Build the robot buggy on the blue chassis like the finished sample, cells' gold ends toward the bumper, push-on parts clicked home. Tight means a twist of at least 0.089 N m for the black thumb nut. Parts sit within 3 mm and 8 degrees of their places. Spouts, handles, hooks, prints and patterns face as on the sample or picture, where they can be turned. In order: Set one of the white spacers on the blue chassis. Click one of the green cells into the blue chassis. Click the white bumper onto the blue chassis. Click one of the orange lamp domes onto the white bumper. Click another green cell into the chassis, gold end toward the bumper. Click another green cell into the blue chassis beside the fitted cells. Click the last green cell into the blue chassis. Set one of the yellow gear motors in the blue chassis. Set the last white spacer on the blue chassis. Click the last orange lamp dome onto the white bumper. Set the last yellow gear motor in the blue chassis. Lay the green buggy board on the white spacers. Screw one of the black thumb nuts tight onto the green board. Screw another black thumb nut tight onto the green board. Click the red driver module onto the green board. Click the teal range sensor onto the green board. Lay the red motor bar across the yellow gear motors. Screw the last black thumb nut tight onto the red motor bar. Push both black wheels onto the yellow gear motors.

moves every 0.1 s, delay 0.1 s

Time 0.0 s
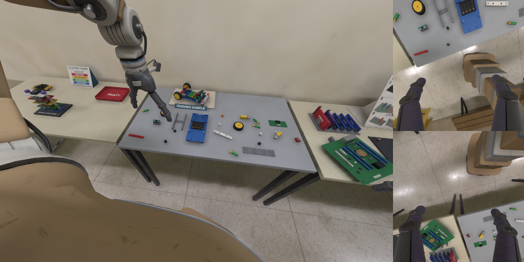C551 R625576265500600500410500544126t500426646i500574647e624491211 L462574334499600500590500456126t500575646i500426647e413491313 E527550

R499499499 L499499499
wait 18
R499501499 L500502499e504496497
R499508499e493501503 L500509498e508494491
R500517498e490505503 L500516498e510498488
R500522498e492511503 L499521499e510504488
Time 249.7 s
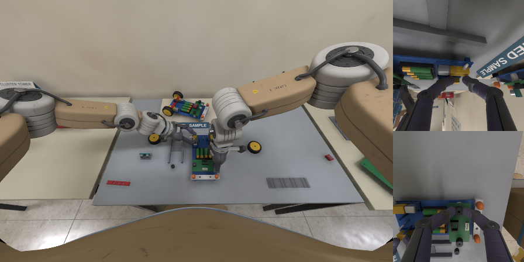C555 R521626301500600500485500401010t500487646i500514646e567532305 L498628335569569522470500595013t500515646i500485647e408549297 E500554

R501499499500556500500
R501498499500556500500e500496500
R501498498500557500500
R501498498500557500500e499501501
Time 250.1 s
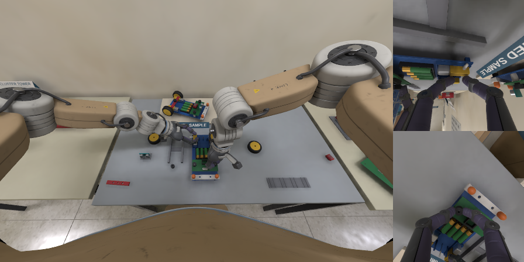C555 R521625301500600500415500447010t500487646i500514646e568531305 L498627335569569522470499595013t500515646i500485647e408548297 E500554

R501499498500557500500e500499500
R501499498500556500500
R500498498500557500500e499498500
R500498499500557500500
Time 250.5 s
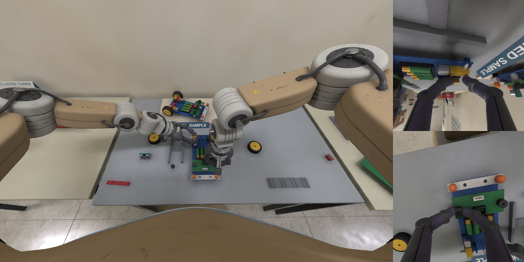C555 R521626300500600500405500531010t500487646i500514646e568533305 L498628335569569522470500595013t500515646i500485647e408549297 E500554

R500499499500552500500t500512495i500482492
R501498499500532500500t500504499i500494498
R501498499500511500500t500499500i500501500
R501498499501502500500t500497500i500503500
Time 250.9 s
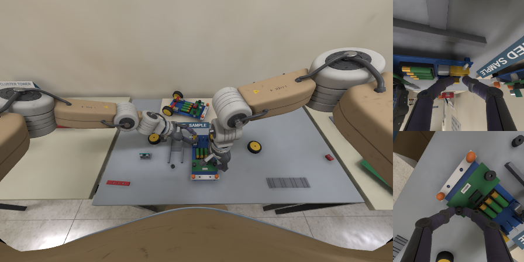C555 R521626300500600500440500580012t500486646i500515647e568534305 L498628335569569522470500595013t500515646i500485647e408549297 E500554

Rt500495500i500505500
Rt500494500i500505500
Ri500503500
Rt500498500
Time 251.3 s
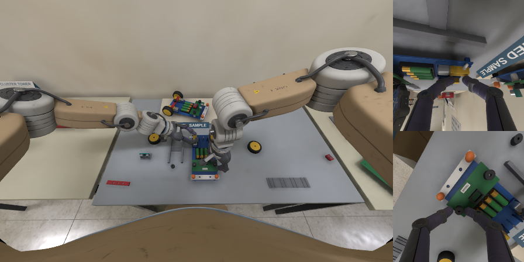C555 R521626300500600500440500580023t500480646i500520647e568534305 L498628335569569522470499595013t500515646i500485647e408549297 E500554

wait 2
R500498499500499500500
R500495499500493500500e499493500
R501492499500484500500e499488500
R501492499500467500500
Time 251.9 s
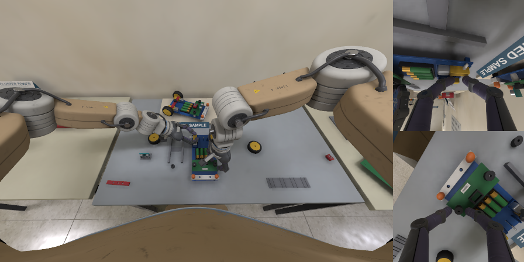C555 R521625301500600500437500577024t500479646i500520647e568532305 L498627335569569522470499595013t500515646i500485647e408549297 E500554

R501493499500452500500
R501496499499445500500
R500497499499442500500
R501498500500442500500e494488498
